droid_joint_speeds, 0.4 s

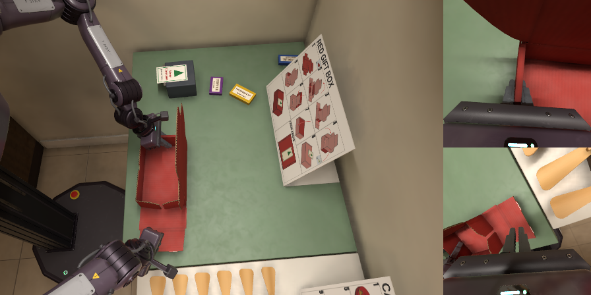R joints 89 59 -121 103 -43 2 -20, 449 -230 95, 9 29 -95, -46 -84 -30, 6. L joints 60 41 -102 98 -38 -44 -54, 478 139 22, 43 -1 -90, -4 -100 0, 9. Torso joints 828. Base. Camera 625 -417 1055, 4 45 -89, 100 -9 0

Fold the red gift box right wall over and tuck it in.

[-0.32, -0.17, -0.06, -0.64, 0.28, 0.49, -1.26, 1.00, 0.00, 0.00, -0.01, -0.01, 0.01, 0.00, -0.01, 0.93, 0.003, 0.000, 0.000, 0.000]
